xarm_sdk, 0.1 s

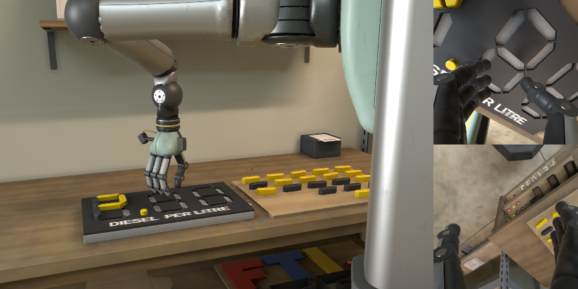R 396 -144 277, 0 0 -100, 0 100 0, 126, tips 0 -75 145, 23 74 147, 0 74 147, -23 74 147. L 267 560 78, 0 1 -100, 94 -33 -1, 40, tips 0 30 145, 23 -28 146, 0 -28 146, -23 -28 147. Base. Camera -683 144 425, 93 28 -23, 29 -96 -1
right.set_servo_cartesian([396.2, -143.8, 276.8, -179.9, -0.1, 180.0])
right.set_gripper_position(850)
right.move_thumb(0.0, -75.3, 145.1)
right.move_index(23.0, 73.6, 146.7)
right.move_middle(0.0, 73.6, 146.7)
right.move_ring(-23.0, 73.6, 146.7)
left.set_servo_cartesian([266.5, 559.7, 77.8, -179.6, -0.3, 70.5])
left.set_gripper_position(270)
left.move_thumb(0.0, 30.0, 144.9)
left.move_index(23.0, -28.4, 146.5)
left.move_middle(0.0, -27.7, 146.4)
left.move_ring(-23.0, -28.0, 146.6)
base.move(0.0, 0.0, 0.0)

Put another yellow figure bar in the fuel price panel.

right.set_servo_cartesian([396.6, -143.9, 276.7, -179.9, -0.2, 180.0])
left.set_servo_cartesian([300.5, 519.1, 77.7, -179.9, 0.1, 79.0])
left.set_gripper_position(272)
left.move_thumb(0.0, 30.1, 144.8)
left.move_index(23.0, -28.7, 146.5)
left.move_middle(0.0, -28.3, 146.3)
left.move_ring(-23.0, -28.7, 146.6)
base.move(0.1, 0.0, 0.0)
